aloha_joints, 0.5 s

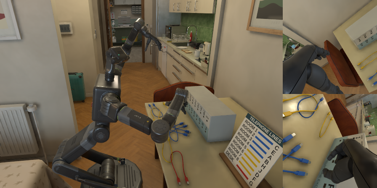R joints 83 40 -62 100 87 -66 -47, 554 -86 900, 42 3 -91, -6 100 0, 13, tips 15 27 124, 15 67 126, 6 43 75, -10 40 66, -22 39 60. L joints 155 52 -83 88 101 -112 38, 399 298 1266, 0 0 -100, -100 0 0, 96, tips 15 12 123, 21 -106 124, 4 -106 125, -13 -107 122, -28 -104 102. Torso joints 179. Base. Camera 136 -1223 1557, 10 91 -40, 99 -11 -2
[2.704, 0.912, -1.441, 1.529, 1.764, -1.957, 0.668, 1.00, 0.015, 0.012, 0.123, 0.021, -0.106, 0.124, 0.004, -0.106, 0.125, -0.013, -0.107, 0.122, -0.028, -0.104, 0.102, 1.457, 0.695, -1.074, 1.749, 1.517, -1.159, -0.818, 0.13, 0.015, 0.027, 0.124, 0.015, 0.067, 0.126, 0.006, 0.043, 0.075, -0.010, 0.040, 0.066, -0.022, 0.039, 0.060, 0.179, 0.000, 0.000, 0.000]

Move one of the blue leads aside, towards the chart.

[2.705, 0.912, -1.441, 1.529, 1.764, -1.958, 0.668, 1.00, 0.015, 0.012, 0.123, 0.021, -0.106, 0.124, 0.004, -0.106, 0.125, -0.013, -0.107, 0.122, -0.028, -0.104, 0.102, 1.384, 0.744, -1.026, 1.637, 1.717, -1.224, -1.230, 0.14, 0.014, 0.027, 0.124, 0.015, 0.067, 0.126, 0.006, 0.043, 0.075, -0.010, 0.040, 0.066, -0.021, 0.039, 0.060, 0.179, 0.000, 0.000, 0.000]
